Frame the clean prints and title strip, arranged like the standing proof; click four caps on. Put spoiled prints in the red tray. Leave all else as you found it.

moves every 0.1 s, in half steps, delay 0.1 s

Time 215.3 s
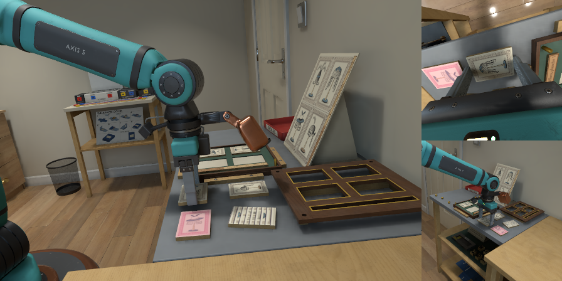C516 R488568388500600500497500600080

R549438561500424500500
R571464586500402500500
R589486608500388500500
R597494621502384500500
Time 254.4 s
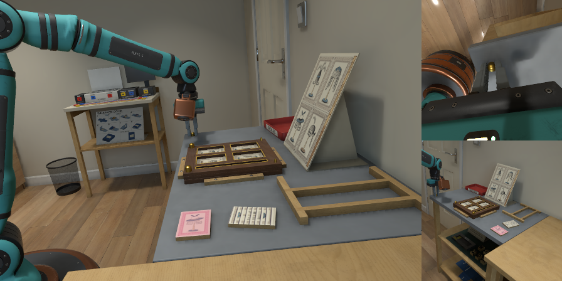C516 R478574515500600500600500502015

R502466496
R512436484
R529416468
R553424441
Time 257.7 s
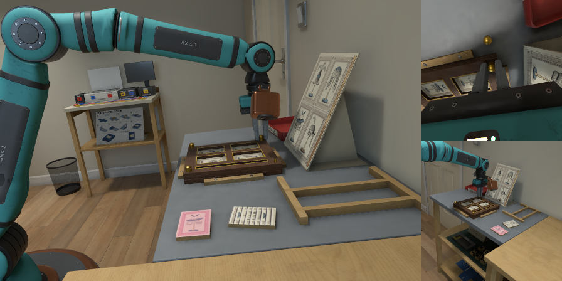C516 R535566458500600500600500502015

R498518498500500500500
hold
hold
hold
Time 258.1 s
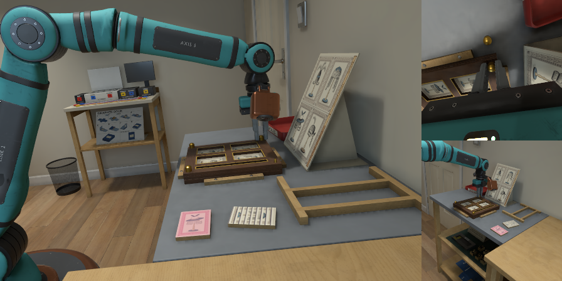C516 R535566458501600500600499502015

R498506498
R498498498500500502510
R498496498
hold
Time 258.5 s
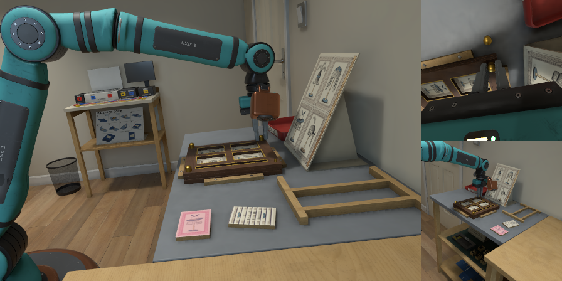C516 R535567457500600500600500502025

hold
R498492498
R498486500
R498478498
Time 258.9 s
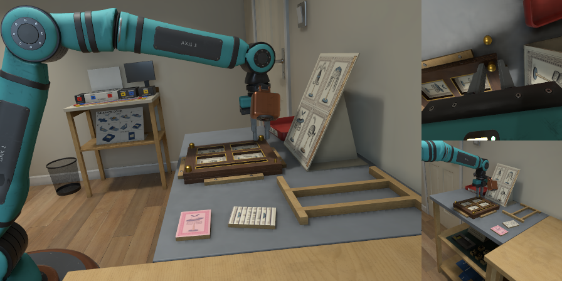C516 R535566457500600500600500502025

R498474498
R498476498
hold
hold
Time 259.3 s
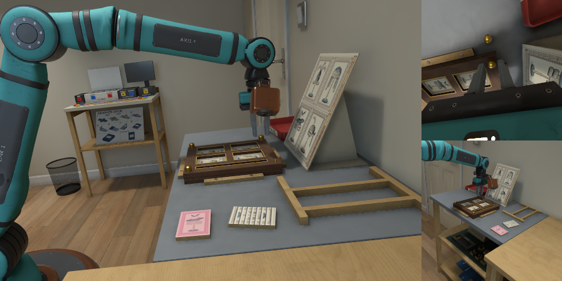C516 R535563457500600500600500502025

hold
R498496498500500500475
hold
hold
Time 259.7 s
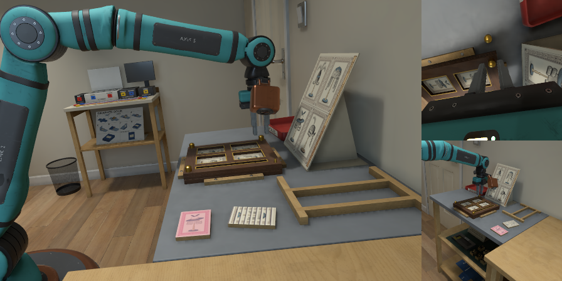C516 R534562457500600500600500502001

hold
R498500498
R498504498
R498510498
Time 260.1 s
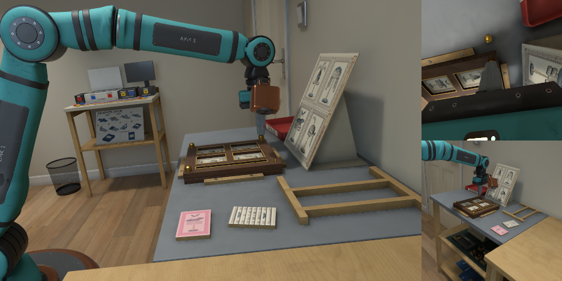C516 R534563457500600500600500502000

R498516500
R498518500
R500524500
R500526498500500500500
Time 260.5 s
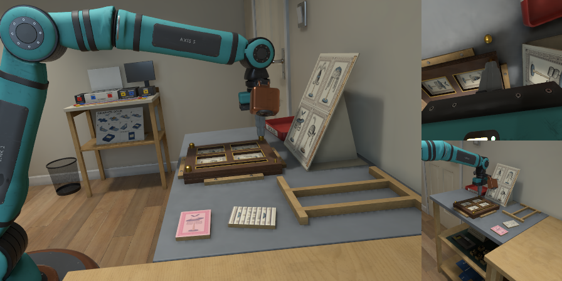C516 R534563457500600500600500502000

hold
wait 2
R498512500
R498500500
R498488500
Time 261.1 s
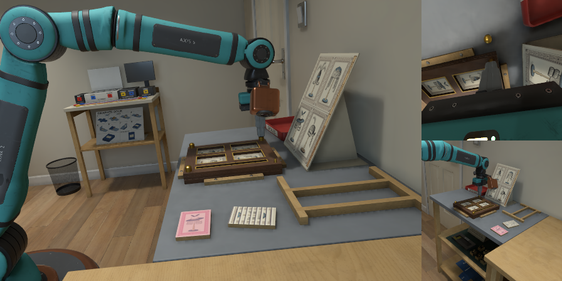C516 R534564457500600500600500502000

R498480502
R498476514
R498480530500500500530
R500500548
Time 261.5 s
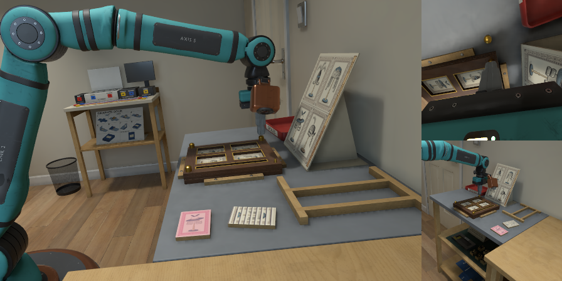C516 R535561459500600500600500502000

R500520554
R499528544
R497524527
R497512508
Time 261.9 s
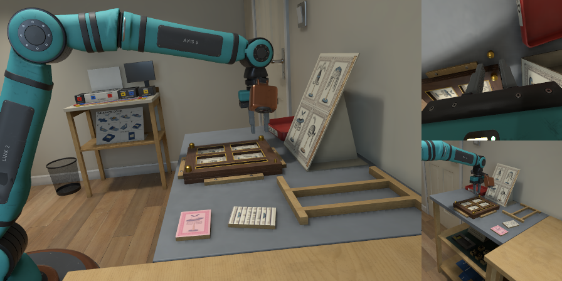C516 R535565468500600500600500502030

hold
hold
hold
R498510500
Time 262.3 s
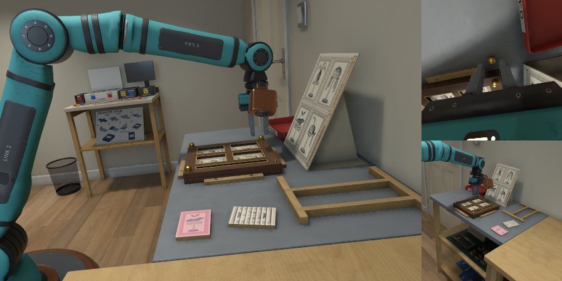C516 R535566468500600500600500502030

R498522500502500498500
R498530500
R498530498
R498524498
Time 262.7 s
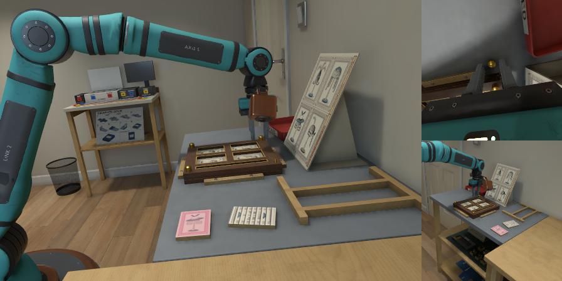C516 R535571468500600500600500502030

R498518498
R498508498
R498504498500500500477
hold
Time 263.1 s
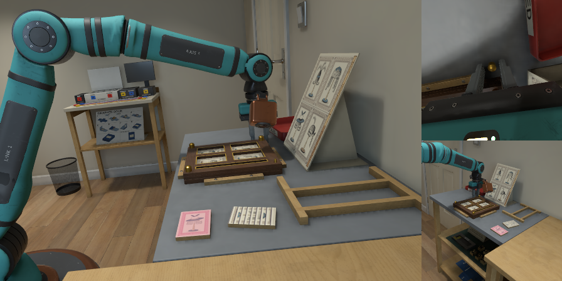C516 R535574468500600500600500502030

hold
hold
R500496498
R500484498
R500468498
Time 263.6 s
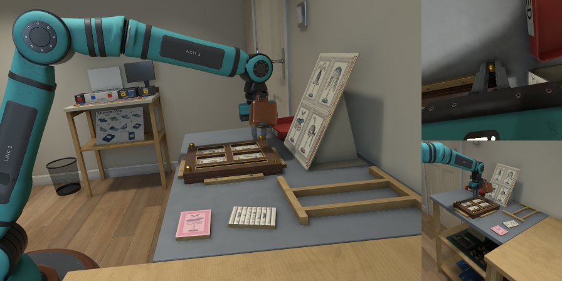C516 R535573468500600500600500502015

R497438494
R496418486
R497422460
R500444430
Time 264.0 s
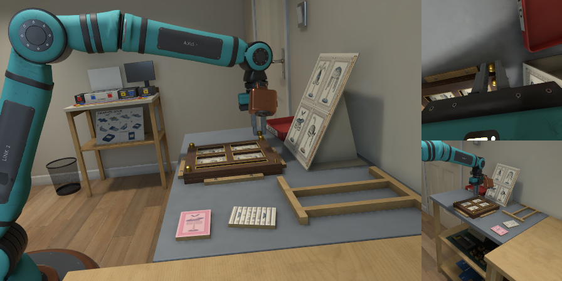C516 R535562466501600500600499502015

R500470393
R501488369
R501494353
R500496347
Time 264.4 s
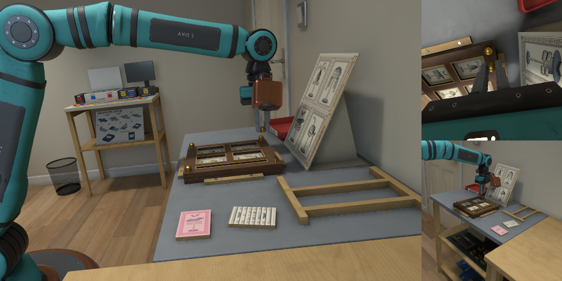C516 R535559445500600501600500502015

R500496347
R499498353498500500500
R499498373
R498498400
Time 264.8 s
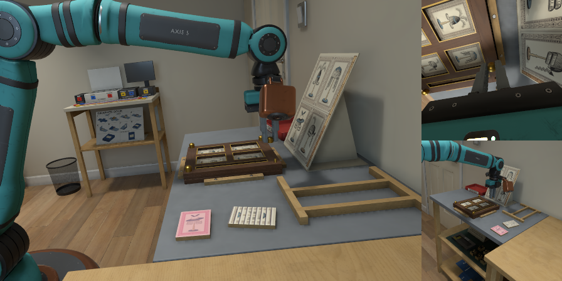C516 R535558420500600501600500502015

R498498436
R498498466
R499498488
hold
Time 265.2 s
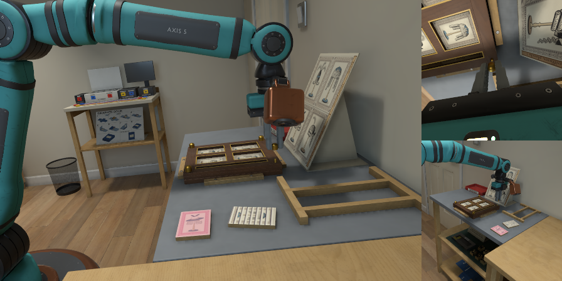C516 R535559412500600500600500502015

hold
hold
R498508500
R498518500
R498526500
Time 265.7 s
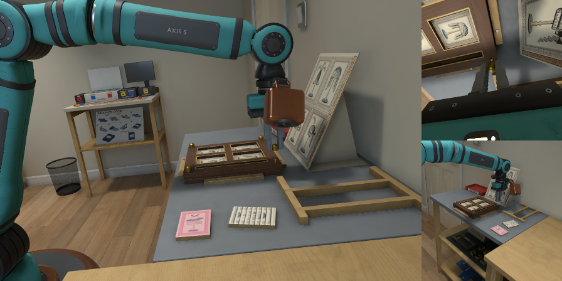C516 R535560411500600500600500502015

R498524500
R500518500
R500512500
R498510500
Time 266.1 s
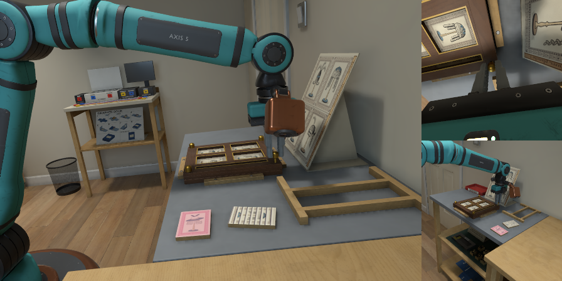C516 R536564412500600500600500502015

R498508500
R498510500
R498514500
R498516500
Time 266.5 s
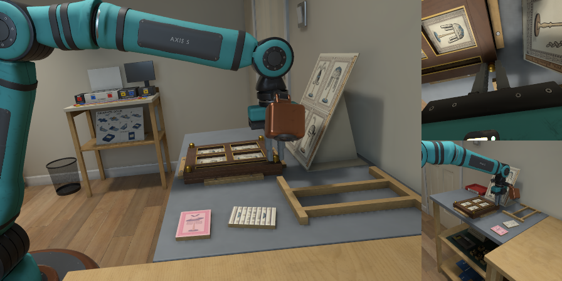C516 R536566412500600500600500502015

R498514498
R498514498
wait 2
R498506498
R498500498498500500510
R498498498
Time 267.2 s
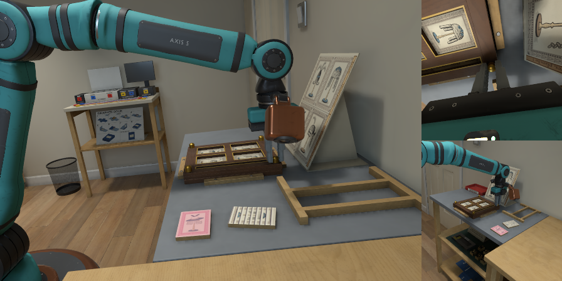C516 R536567412500600500600500502015

hold
R498492500500500500500
R498492500
R498482500
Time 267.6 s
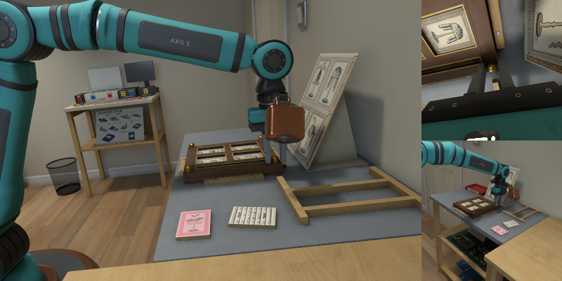C516 R536567412500600500600500502025

R498472500
R498464496500498500500
R495464491500494500540
R486476469500476500540
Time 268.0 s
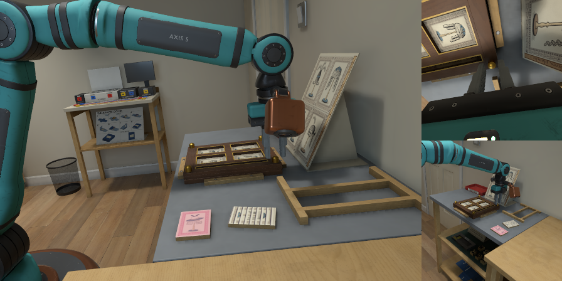C516 R535562411500600500600500503025

R475486445500456500539
R459494412500432500500
R451496389500414500500
R443496372500402500500
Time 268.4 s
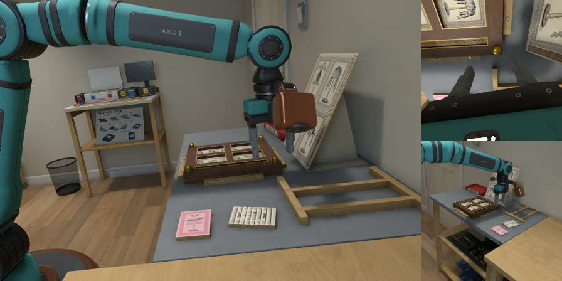C516 R531560401500600500595500532072

R442498366500398500500
R442500368500398500500
R445500374500402500500
R451510393500414500500
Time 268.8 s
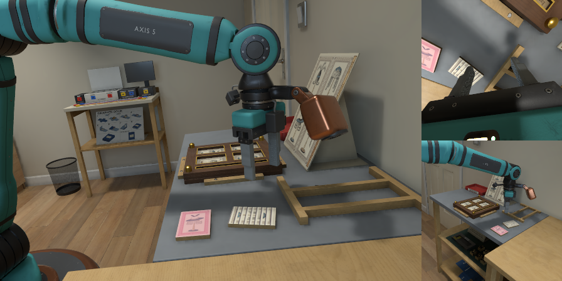C516 R521560378500600500559500581072

R462520416500432500500
R476526448500458500500
R487524473500478500500
R495514491
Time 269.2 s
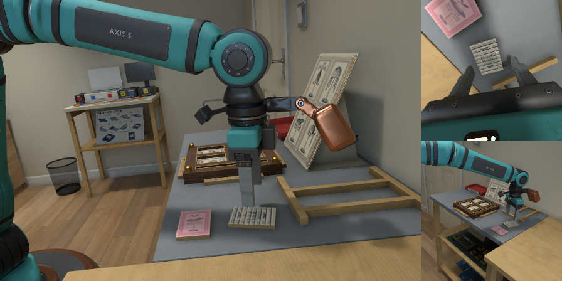C516 R515564364500600501525499597072

hold
hold
R498498502
hold
hold
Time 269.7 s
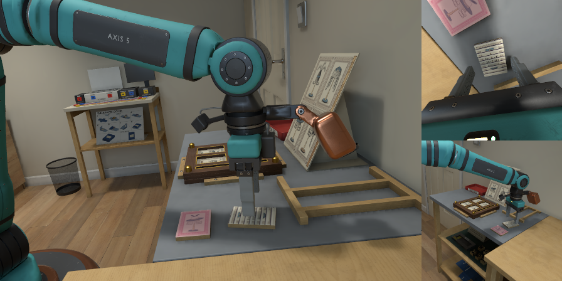C516 R515566363500600501523499597072

hold
R498498502
R498498504
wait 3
R498508502498500498500
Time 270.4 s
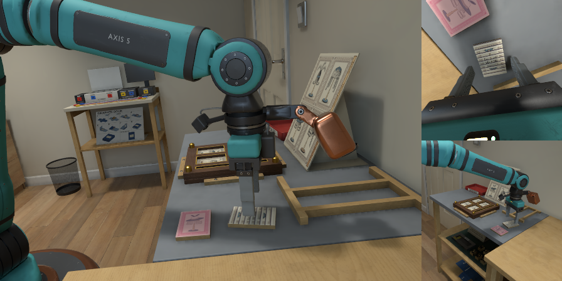C516 R515566363500600501523499597072

R498520502
R498530502
R498532500
R498526500
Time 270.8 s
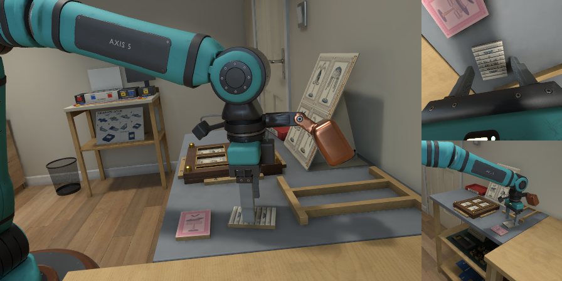C516 R515570364500600500523500597072

R498518500
hold
R498504502500500500481
hold
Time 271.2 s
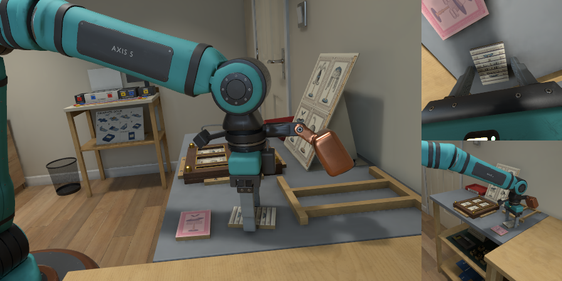C516 R515573363500600500523500597059

hold
hold
R498498500
R498486500500500500494
R498470504
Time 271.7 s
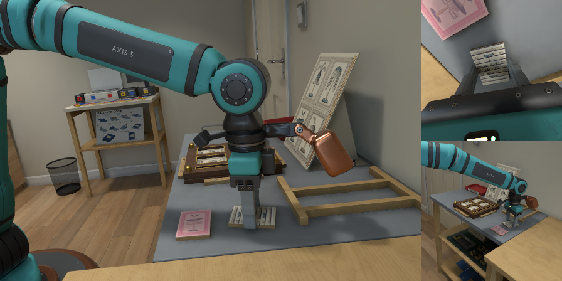C516 R515573364500600500523500597057

R494442517500498500500
R490424537500494500500
R489432574500486500500
R493456608500478500500
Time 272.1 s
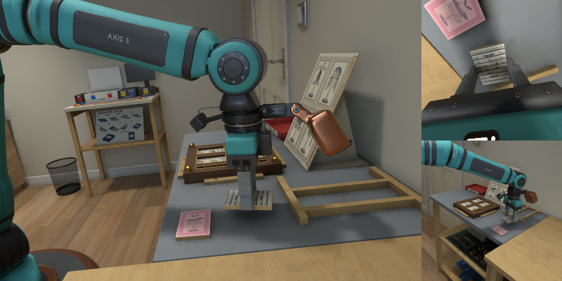C516 R514562369500600500520500598057

R504482634500466500500
R513492645500454500500
R522496650502440500500
R526498652502428500500
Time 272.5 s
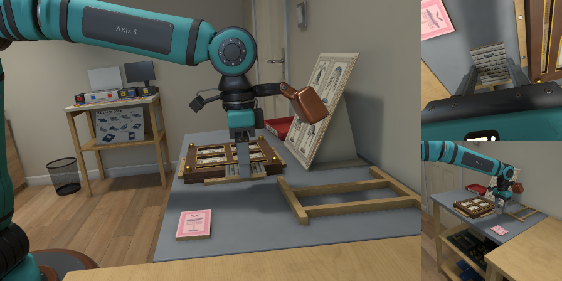C516 R516560393500600499494501600057

R532498651502416500500
R536498649502408500500
R540498648502404500500
R543498646502402500500
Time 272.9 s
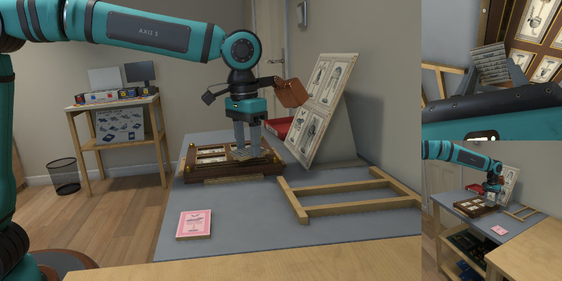C516 R522560420500600499444501583057

R547498645502406500500
R551498645502412500500
R555498643502424500500
R559498642502434500500
